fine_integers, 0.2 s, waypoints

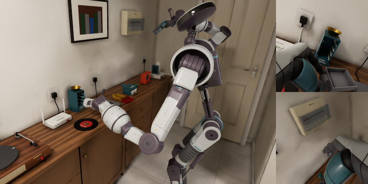R 456 -447 623, 66 32 -68, 40 -92 -4, 119, tips 21 -14 152, 30 130 154, 6 130 155. L 741 150 92, 17 -77 -61, -98 -22 1, 6, tips 21 -38 153, 24 -74 155, 9 -55 79. Base. Camera -37 1304 771, 32 -87 -38, -93 -36 5
45584,-44728,62330,-26598,-5325,-11436,11900,2128,-1356,15192,2995,12956,15361,574,13024,15452,74081,15002,9246,18843,-15011,9209,639,2126,-3770,15260,2398,-7423,15466,895,-5475,7922,0,0,0

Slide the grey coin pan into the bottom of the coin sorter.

45571,-44762,62314,-26600,-5309,-11464,11900,2124,-1353,15192,2996,12954,15362,572,13023,15453,73512,14933,12451,20304,-13648,10042,0,2356,-5314,14822,2692,-5721,14852,890,-5398,7987,0,0,0
